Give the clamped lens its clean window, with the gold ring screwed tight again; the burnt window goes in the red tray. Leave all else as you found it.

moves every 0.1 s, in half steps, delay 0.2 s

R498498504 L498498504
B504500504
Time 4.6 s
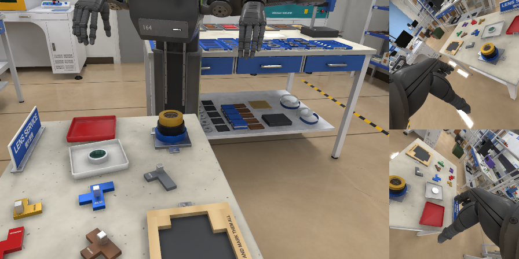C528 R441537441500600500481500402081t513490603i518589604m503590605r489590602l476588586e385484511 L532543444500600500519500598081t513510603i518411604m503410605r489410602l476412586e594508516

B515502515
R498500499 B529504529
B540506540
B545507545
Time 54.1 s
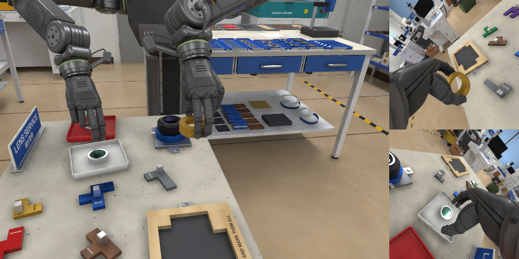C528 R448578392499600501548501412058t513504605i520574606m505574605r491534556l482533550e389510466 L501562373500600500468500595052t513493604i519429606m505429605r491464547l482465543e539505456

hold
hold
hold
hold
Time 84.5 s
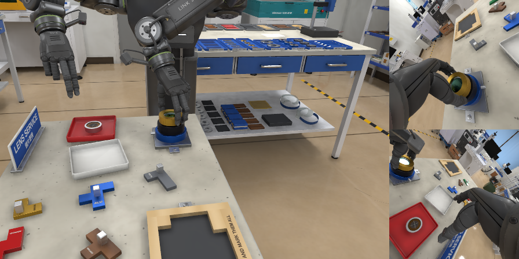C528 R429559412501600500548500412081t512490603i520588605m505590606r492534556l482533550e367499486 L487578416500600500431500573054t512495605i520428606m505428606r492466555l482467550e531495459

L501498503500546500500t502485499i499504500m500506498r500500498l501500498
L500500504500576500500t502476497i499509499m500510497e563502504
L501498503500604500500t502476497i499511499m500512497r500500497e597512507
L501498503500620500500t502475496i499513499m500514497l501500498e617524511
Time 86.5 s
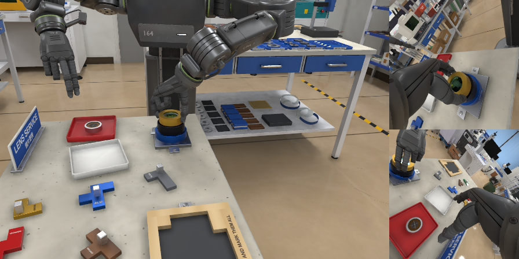C528 R429559412501600500548500412081t512490603i520588605m505590606r492534556l482533550e367499486 L487578416500600500584500445053t513493605i520428605m505428605r492465548l482465543e551522457

L501496503501490498500t500501500i500498500m500498500
L503498503501456498500t500502500i500498500m500498500
L503500503498426499500t500506500i500495500m500495500r500500501l500500501
L503500503498398499500t499505500i500497500m500496500r500501502l500501503
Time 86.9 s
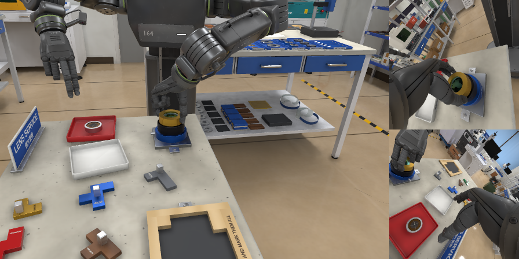C528 R429559412501600500548500412081t512490603i520588605m505590606r492534556l482533550e367499486 L487578416501600500587500450059t514496605i520425605m505426605r492466548l482465543e551521457

L501498503499382502500t499502500r500499504e575454533
L501496503499376502500r500500503l500501504
L498496504499378502500r500501503e516394524
L498496504499400502500r500501502l500500502
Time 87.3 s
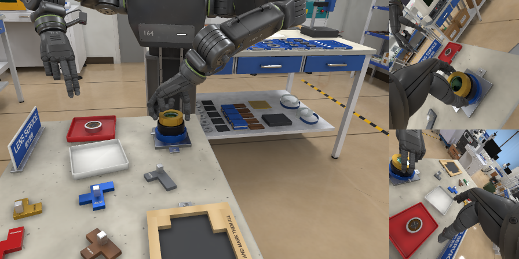C528 R430559412501600500548500412081t512490603i520588605m505590606r492534556l482533550e367499486 L487578416501600500600499506065t513500605i520422605m505422605r492466552l482466546e563514462

L498496506498424504500m501500500r500500503l501501502e453390509
L498498504499442502500l501501502
L501498503499448502500l500500501e409396510
L503498503502450501500l500500501e430430508
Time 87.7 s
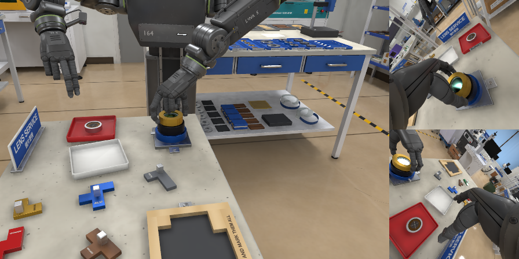C528 R430559412501600500548500412081t512490603i520588605m505590606r492534556l482533550e367499486 L487578416501600500584500555065t513499605i520422605m505422605r492467555l482467549e558494465

L501500507503436499500e492498499
L500500504502410501500e542568483
L503498499497384501500e535588473
L505494493495370502500
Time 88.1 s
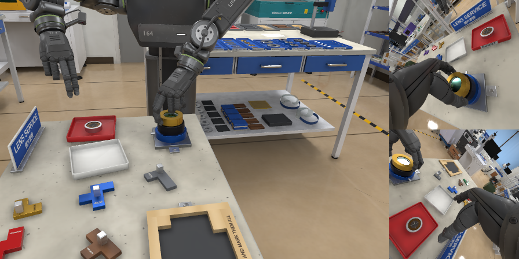C528 R429559412501600500548500412081t512490603i520588605m505590606r492534556l482533550e367499486 L487578417501600502552498586065t513499605i520422605m506422605r492467555l482467550e553490465

L502494496496366500500
L497496501498366499500e404506471
L498498504498372499500e391496477
L500500504499386497500e386482488
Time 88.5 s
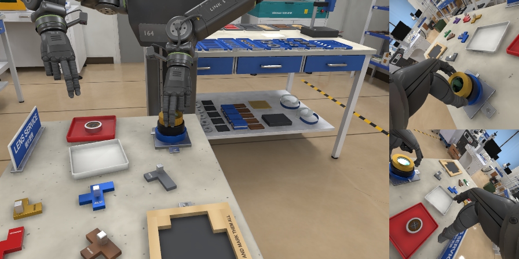C528 R430559412501600500548500412081t512490603i520588605m505590606r492534556l482533550e367499486 L487578416499600501486499599065t513499605i520422605m506422605r492467555l482467550e548498460

L500500504499408497500t500495500i500505500m500505500e405484495
L501500503501438498500t500489500i500511500m500511500e426486500
L501498503500464500500t500489500i500511500m500512500
L501498503500484500500t500498500i500502500m500504500e477492504
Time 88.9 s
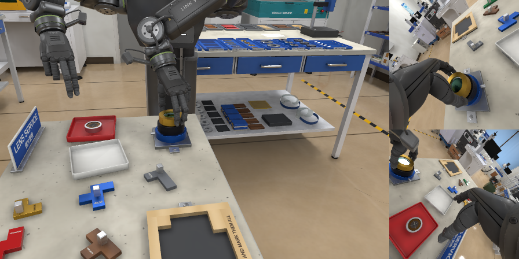C528 R429559412501600500548500412081t512490603i520588605m505590606r492534556l482533550e367499486 L487578416500600500434500575056t513495605i520427605m506427605r492467555l482467550e532495459

Lt501492500i499502500m499503499r500500499l500500499
Lt502482499i499507500m499508498r500500498l500500498
Lt502474496i499511499m499512497r500500497l501500498
Lt501476497i499512499l501500498
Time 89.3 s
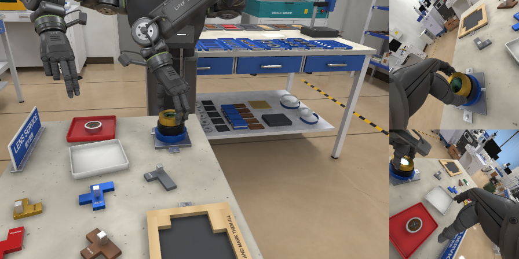C528 R429559412501600500548500412081t512490603i520588605m505590606r492534556l482533550e367499486 L487578416500600500429500570053t513493605i520428606m505428605r492467555l482467549e529494459

L504498502500504500500t501476496i499514499m500514497r500500498l501500498
L504498502500510500500r500500498l500500498
L502498501500530500500r500500498l500500498
L501498503500556500500t501475496r500500498l500500498
L501498503500586500500e574500504
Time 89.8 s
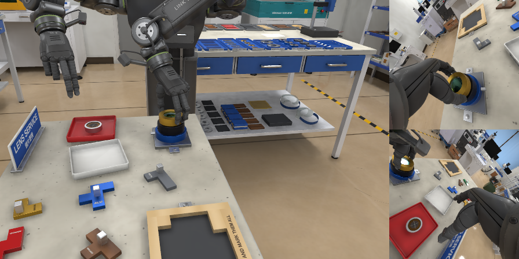C528 R429559412501600500548500412081t512490603i520588605m505590606r492534556l482533550e367499486 L487578416500600500431500572052t513493605i520429606m505429605r492467551l483467546e530494459

L503498503501608503500r500500498l500499498e603512508
L503498503501624503500e621530511
L503498503499630502500e627542517
L503498503500632500500r499499499l500499499
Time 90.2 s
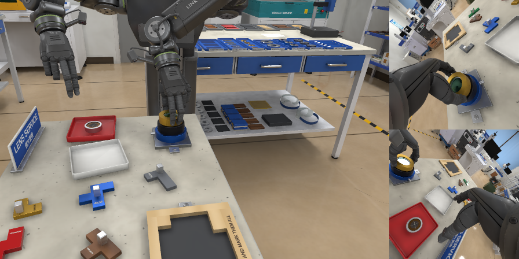C528 R429559412501600500548500412081t512490603i520588605m505590606r492534556l482533550e367499486 L487578416500600501474499597052t513493605i520429606m505429605r492467549l482467544e545494460

L503498503500634500500e590540522
L503498503500626500500
L503498503499614502500
L502498501498600504500r500499499
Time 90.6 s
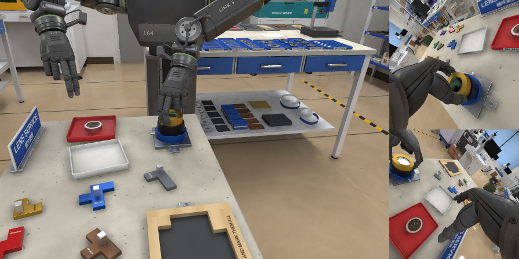C528 R429559412501600500548500412081t512490603i520588605m505590606r492534556l482533550e367499486 L487578416502600501558498581052t513492605i520428606m505428605r491466548l482465543e561500464

L500498500499598502500
L502498501501606503500
L502498501503618503500e487600479
L502498501503628503500
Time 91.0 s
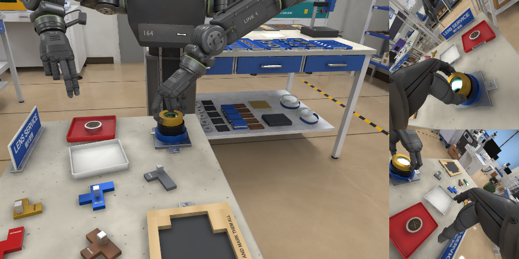C528 R430559412501600500548500412081t512490603i520588605m505590606r492534556l482533550e367499486 L487578416502600499591499542052t514493605i520429606m505428605r492465547l482465543e566510464

L499496502503626503500t499476496r500499500
L500496504501616503500e413538464
L500496504502594501500t499487499i499508500m500507499
Re501500498 L500496504500566500500t500499500i500501500m500501500r500501500e431500478
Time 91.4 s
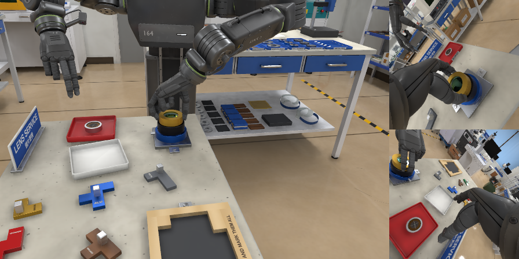C528 R429559412501600500548500412081t512490603i520588605m505590606r492534556l482533550e367499486 L487578416500600500596499471052t515492605i521428606m505428605r492465547l482465543e557522459

L501496503500536500500t501501500i500499500m500499500
L501496503500508500500t501501500i500498500m500498500
L501498503501478498500t500501500i500498500m500498500
L501500503501448498500t500502500i500497500m500497500e543488511
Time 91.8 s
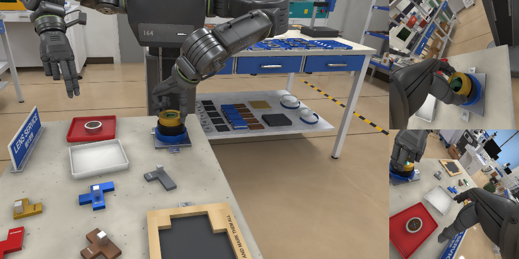C528 R429559412501600500548500412081t512490603i520588605m505590606r492534556l482533550e367499486 L487578416500600500579500438055t515495605i521427606m505427605r492465547l482465543e549522457

L501500503500418500500t499506500i500495500m500496500r500500502l500501502
L503498503500392500500t498504500i500497500m500497500r500499504l500501504e577460529
L503498503499378502500r500501504l500501504
L501498503499372502500i499500500r500500502e544410531
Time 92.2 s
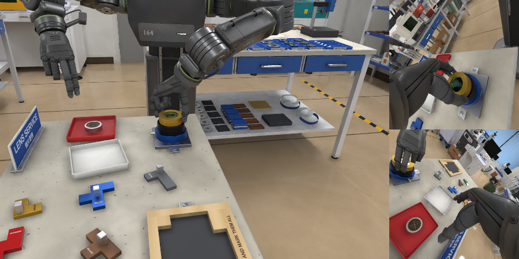C528 R430559412501600500548500412081t512490603i520588605m505590606r492534556l482533550e367499486 L487578416501600500597499475065t514500605i521422606m505423605r492465549l482466545e558518460

L498496504498382504500t499499500r500500502
L498496504498406504500r500500502l500500501
L498496504499430502500l500500501
L498498504501446503500r500500502l500500501
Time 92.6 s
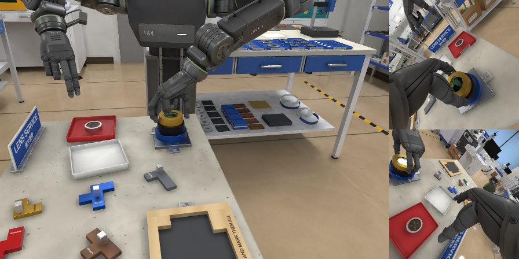C528 R430559412501600500548500412081t512490603i520588605m505590606r492534556l482533550e367499486 L487578416501600500593499537065t513499605i520422606m505422605r492466552l482467547e562501464

L501498503502450501500l500500501e416410509
L502498505502450501500r500500502e450450506
L501500507503430499500l501500501e511522494
L500500504500402500500l501501501e547580480
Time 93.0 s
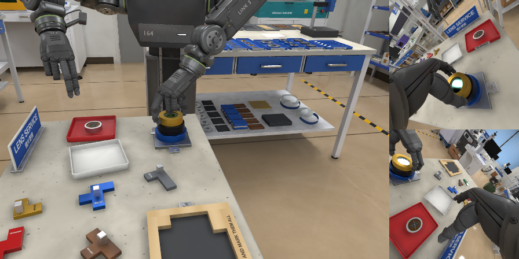C528 R430559412501600500548500412081t512490603i520588605m505590606r492534556l482533550e367499486 L487578416500600500576500565064t513499605i520422606m505422605r492466554l482467549e550486466

L503498497496378500500l501500501
L505492493496368500500l500500501
L501494498496366500500
L497498501498366499500e399508472
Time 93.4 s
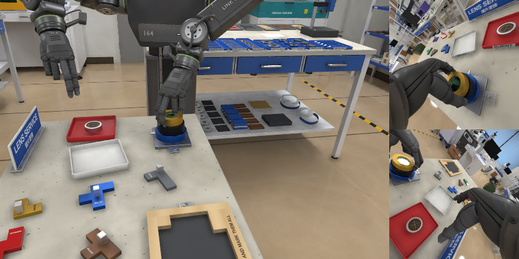C528 R430559412500600500548500412081t512490603i520588605m505590606r492534556l482533550e367499486 L487578416500600501529499596064t513499605i520422606m505422605r492466555l482467550e554496462

L498500504498376499500e392498479
L500500504499390497500m500502500e390484489
L500498504501418498500t500494500i500506500m500507500e413486497
L500498504501446498500t500489500i500510500m500512500e435484501
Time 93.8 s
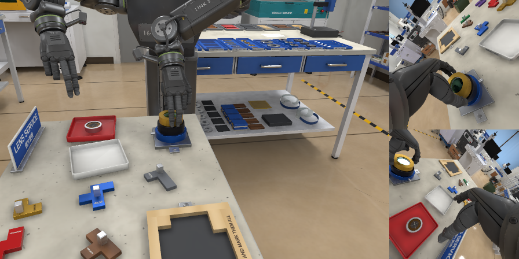C528 R429559412501600500548500412081t512490603i520588605m505590606r492534556l482533550e367499486 L487578416499600500455500589064t513499605i520422606m505422605r492466555l482467550e538496459

L501498503500476500500t500489500i500510500m500512500
L501498503500502500500t500500499i500499500m500501500
L501498503500534500500t501490500i500503500m500505499r500500499l500500499
L501498503500564500500t502480499i499507500m500509498r500500497l500500498
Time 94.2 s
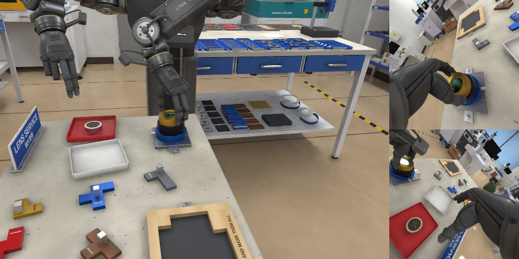C528 R429559412501600500548500412081t512490603i520588605m505590606r492534556l482533550e367499486 L487578416500600500430500571054t512495605i520428606m505429606r492466555l482467550e530494459

L501498503500592500500t502475497i499511499m500512497l501500498e585510504
L502498501500608500500i499511499m500512497l501500498
L502498501499612502500t501476496i499513499m500514497r500500498l501500498e612530511
L501498503499608502500r500500498
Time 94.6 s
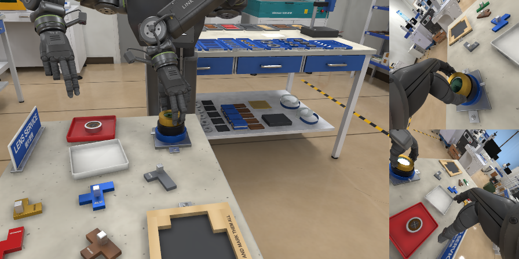C528 R429559412501600500548500412081t512490603i520588605m505590606r492534556l482533550e367499486 L487578416501600500462500592052t513493605i520428606m505428605r492466553l482467548e541494460

L501498503499594502500i499512499r500500498l500500498
L501498503500582500500r500500498l500500498e563522515
L501498503500572500500e553526513
L501498503500568500500r500500498l500500498
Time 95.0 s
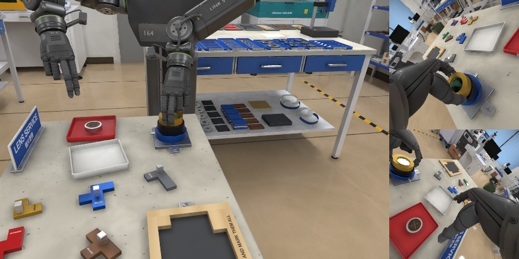C528 R430559412501600500548500412081t512490603i520588605m505590606r492534556l482533550e367499486 L487578416500600500522500597052t513493605i520428605m505429605r492466551l482467546e556497463

L501498503499566502500e533520509
L501498503499566502500t497476496r500499498l500499499e526518506
L501498503500566500500
L498498504500566500500
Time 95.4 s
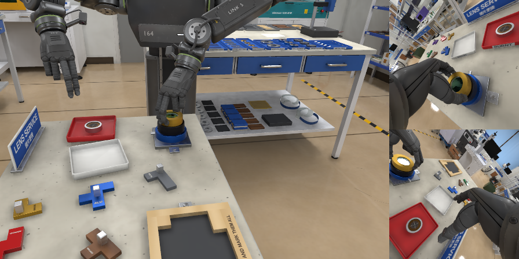C528 R430559412501600500548500412081t512490603i520588605m505590606r492534556l482533550e367499486 L487578416500600500559499581052t516493605i519428605m504429605r492466549l482467544e563501464

L498498504500556500500t494476496r499499499l500499499
L501498503499544502500t491477496i500512499
L504498502499532502500
L504498502500526500500t487476495m502512497r500499500
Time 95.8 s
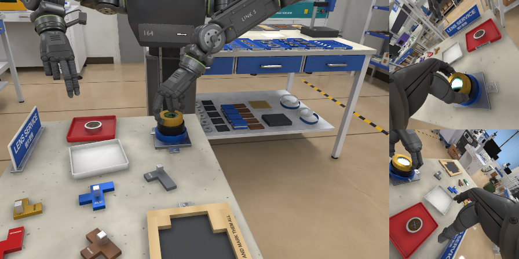C528 R429559412501600500548500412081t512490603i520588605m505590606r492534556l482533550e367499486 L487578416500600500584500554051t520492605i519429605m504430605r491465547l482465543e565504465

L502500501500496500500t486476495i500510499
Lt484476495
hold
hold
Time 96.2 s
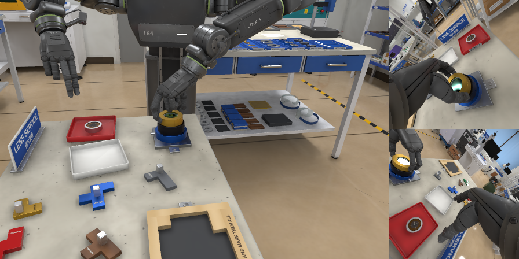C528 R430559412501600500548500412081t512490603i520588605m505590606r492534556l482533550e367499486 L487578416499600501586500552051t519493604i520430605m504429605r492464547l482465543e565505465

Lt485475495m503513498
L502500501500500500500
hold
hold
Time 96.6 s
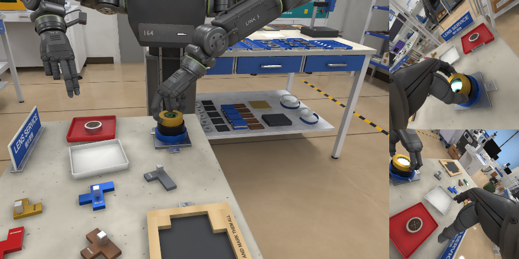C528 R430559412501600500548500412081t512490603i520588605m505590606r492534556l482533550e367499486 L487578416499600501585500553051t517493605i521430605m505429605r492464547l482465543e565505465

hold
Lt487475495i500507500
Lt490476496m500512498
Lt494489499i500503500m500506499
Lt499500500i499500500m499500500
Lt500501500i499499500m500499500
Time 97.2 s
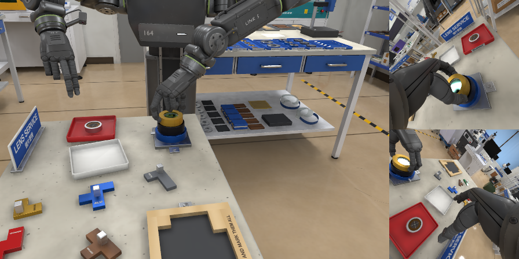C528 R429559412501600500548500412081t512490603i520588605m505590606r492534556l482533550e367499486 L486578417499600501584501554051t516494605i521431605m507429605r492464547l482465543e565505465

Lt499501500i499498500m500498500
Lt498501500i500498500m500498500
Lt498502500i500497500m500497500
Lt497507500i500490500m500492500r500500502l500502502
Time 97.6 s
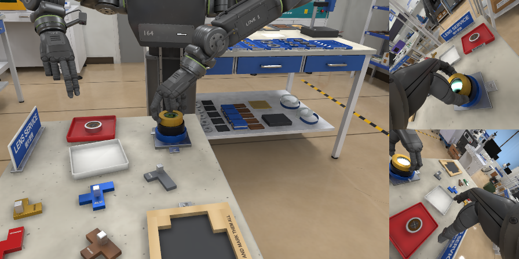C528 R430559412501600500548500412081t512490603i520588605m505590606r492534556l482533550e367499486 L487578416499600501585500553057t517497605i520428605m507427605r492464547l482465543e565505465

Lt497508500i500489500m499492500r500500503l500502504
Lt498505500i500493500r500501503l501502505
Lr500502506l500500502
L501488503498502499500l500500501
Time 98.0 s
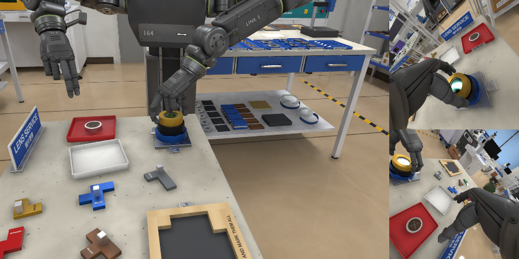C528 R430559412501600500548500412081t512490603i520588605m505590606r492534556l482533550e367499486 L487578416499600501585500553074t513504605i520417605m506419605r492464550l482467546e565505465

L501472503t500501500i499499500m499498500r500501503l500500501
L507448505499502497500t500506499i499495499m499493500r500500502
L515426506t500506499i500494499m500493500l501500501
L538418513i500495499l501500501e538468533
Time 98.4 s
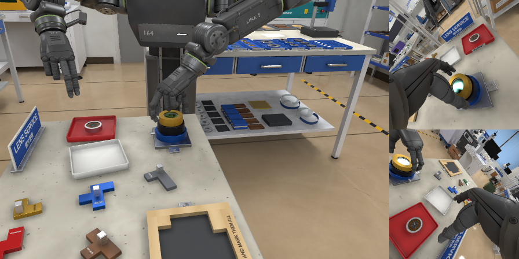C528 R430559412501600500548500412081t512490603i520588605m505590606r492534556l482533550e367499486 L487574416500600500585500552078t513506604i520416605m505416605r492466555l482467548e566504465

L564422522m500498500l500500502e558472548
L589434530
L600444535
L598452534
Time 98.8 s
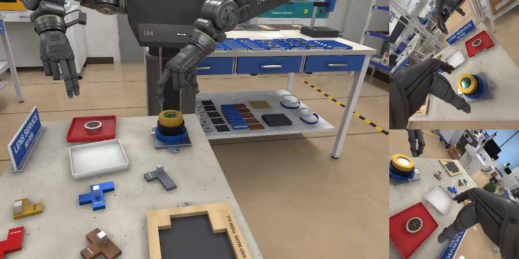C528 R429559412501600500548500412081t512490603i520588605m505590606r492534556l482533550e367499486 L496561419500600500585500552081t513510603i520411604m505411605r492466556l482467550e575499473

L589458530
L572466525
L553476519
L531484513
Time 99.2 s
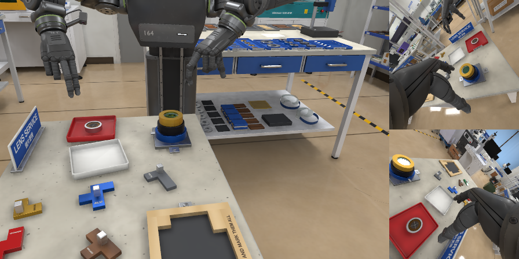C528 R430559412501600500548500412081t512490603i520588605m505590606r492534556l482533550e367499486 L511554424500600500585500552081t513510603i520411604m505411605r492466556l482467550e587500484

hold
L506496502
hold
hold
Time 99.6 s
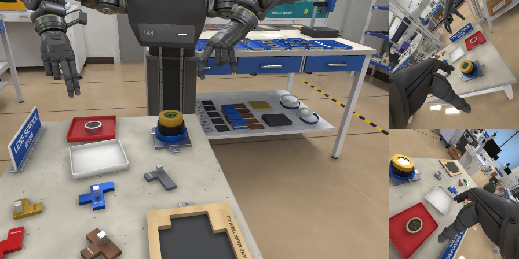C528 R430559412501600500548500412081t512490603i520588605m505590606r492534556l482533550e367499486 L515552425500600500585500552081t513510603i520411604m505411605r492466556l482467550e589501487

hold
hold
hold
L498500504
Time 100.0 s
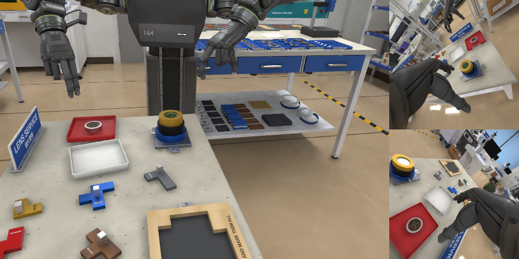C528 R430559412501600500548500412081t512490603i520588605m505590606r492534556l482533550e367499486 L516552425501600500585499552081t513510603i520411604m505411605r492466556l482467550e589501487

hold
hold
L499498502
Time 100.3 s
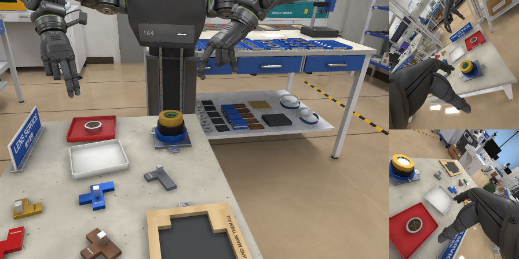C528 R430559412501600500548500412081t512490603i520588605m505590606r492534556l482533550e367499486 L515552425501600500585499552081t513510603i520411604m505411605r492466556l482467550e589501487

hold
hold
hold
hold
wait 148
done
